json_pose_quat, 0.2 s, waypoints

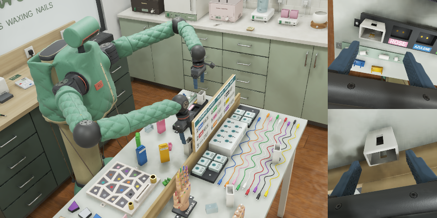R 761 -224 107, 18 -5 -98, 27 96 0, 76. L 710 199 181, 0 0 -100, -21 -98 0, 75. Base. Camera 1188 -1517 1246, -32 76 -57, 94 33 -9
{"right": {"position": [0.761, -0.224, 0.107], "rotation": [0.091, 0.137, 0.986, -0.013], "gripper": 0.076}, "left": {"position": [0.710, 0.199, 0.181], "rotation": [0.000, 0.994, -0.106, 0.002], "gripper": 0.075}, "base": [0.000, 0.000, 0.000]}

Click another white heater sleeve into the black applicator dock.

{"right": {"position": [0.761, -0.224, 0.086]}, "left": {"position": [0.711, 0.199, 0.181]}}
